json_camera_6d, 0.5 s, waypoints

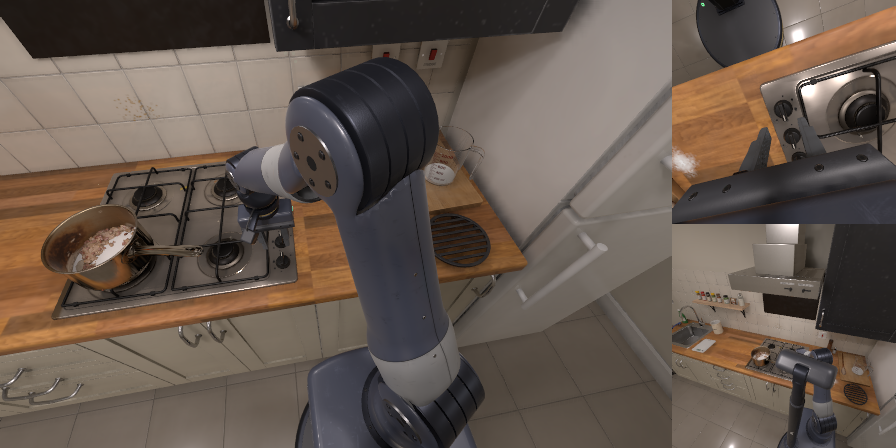R -144 43 697, 4 62 78, -99 15 -7, 41. Base. Head -10 52. Camera 675, 0 -62 -79
{"arm": {"position": [-0.144, 0.043, 0.697], "rotation": [0.163, 0.770, -0.618, -0.986, 0.151, -0.072], "gripper": 0.041}, "base": [0.000, 0.000, 0.000], "head": [-0.173, 0.906]}

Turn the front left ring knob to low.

{"arm": {"position": [-0.140, 0.083, 0.747], "rotation": [0.157, 0.779, -0.608, -0.988, 0.124, -0.096], "gripper": 0.027}, "base": [0.000, 0.000, 0.000], "head": [-0.173, 0.906]}
